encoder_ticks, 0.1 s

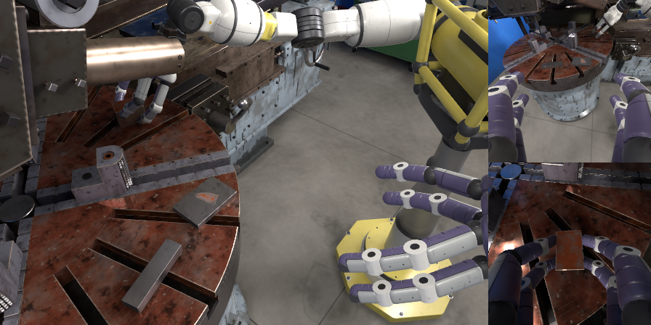R joints 88 -4 -48 36 -135 73 -80, 1123 -12 42, 59 23 -78, 36 -93 0, 51, tips 29 -39 234, 29 38 234, -29 38 234, -29 -38 234. L joints 19 64 39 121 94 -91 82, 580 613 230, 78 -41 -47, -52 -85 -13, 202, tips 29 117 235, 29 -117 234, -29 -117 234, -29 117 234. Torso joints 553. Camera 810 962 725, -3 -72 -70, -100 5 -1
3046,2007,1507,2459,516,2877,1138,51,29,-39,234,29,38,234,-29,38,234,-29,-38,234,2268,2772,2492,3426,3121,1014,2986,202,29,117,235,29,-117,234,-29,-117,234,-29,117,234,553

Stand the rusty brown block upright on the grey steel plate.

3047,2020,1506,2504,521,2905,1153,36,29,-7,222,29,-5,216,-29,-3,217,-29,6,216,2268,2770,2496,3428,3122,1011,2986,202,29,117,235,29,-117,234,-29,-117,234,-29,117,234,553
